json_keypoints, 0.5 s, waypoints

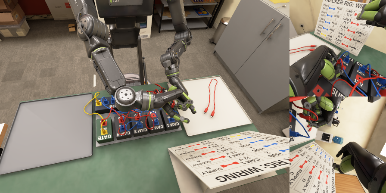R 680 134 217, 69 65 -32, -61 76 22, 13, tips 15 27 124, 15 67 125, 6 43 74, -10 41 66, -22 39 59. L 569 145 80, 55 -43 -71, -64 -77 -3, 3, tips 17 -33 108, 19 -55 109, 7 -45 62, -10 -43 56, -22 -42 51. Base. Camera 849 -76 625, -54 15 -82, 20 98 5
{"right": {"points": [597.1, 56.4, 254.5, 690.5, 121.3, 212.9, 670.3, 146.6, 220.3], "thumb": [14.6, 27.0, 124.1], "index": [15.0, 67.0, 125.3], "middle": [6.0, 43.2, 74.4], "ring": [-9.8, 40.5, 65.6], "little": [-21.6, 38.7, 59.3]}, "left": {"points": [502.5, 197.3, 165.4, 561.4, 136.6, 79.5, 575.9, 154.0, 80.1], "thumb": [17.5, -32.7, 107.8], "index": [18.9, -55.5, 109.0], "middle": [6.6, -45.3, 62.3], "ring": [-10.0, -43.2, 56.0], "little": [-21.9, -42.0, 51.0]}, "base": [0.0, 0.0, 0.000]}

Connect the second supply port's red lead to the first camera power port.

{"right": {"points": [596.9, 56.1, 254.7, 690.3, 121.1, 213.1, 670.2, 146.2, 220.4], "thumb": [14.8, 27.1, 124.1], "index": [14.7, 66.7, 125.2], "middle": [6.0, 43.2, 74.6], "ring": [-9.9, 40.5, 65.5], "little": [-21.4, 38.7, 59.3]}, "left": {"points": [511.0, 193.7, 156.0, 568.3, 129.4, 71.8, 582.3, 144.2, 72.5], "thumb": [19.6, -51.8, 95.4], "index": [22.7, -36.2, 95.5], "middle": [6.6, -45.3, 62.2], "ring": [-10.1, -43.5, 56.0], "little": [-21.5, -42.0, 50.9]}, "base": [0.0, 0.7, 0.000]}
